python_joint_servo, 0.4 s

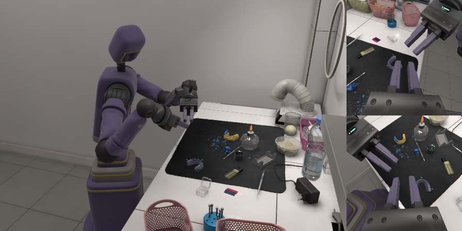R joints -1 60 60 117 104 -91 160, 330 -323 161, 67 47 -57, 56 -83 -1, 18. L joints 73 -22 -43 74 69 -67 152, 354 -270 156, -10 -92 -37, -99 11 1, 13. Torso joints 178. Camera 271 -1286 643, 2 91 -42, 100 -4 -2
right.servo_j([-0.014, 1.051, 1.054, 2.050, 1.807, -1.586, 2.798])
right.gripper.move(0.018)
left.servo_j([1.268, -0.375, -0.745, 1.287, 1.208, -1.166, 2.647])
left.gripper.move(0.013)
torso.move(0.178)

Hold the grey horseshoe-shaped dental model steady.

right.servo_j([0.016, 1.045, 1.103, 2.065, 1.827, -1.618, 2.813])
left.servo_j([1.279, -0.395, -0.728, 1.344, 1.154, -1.201, 2.688])
torso.move(0.135)
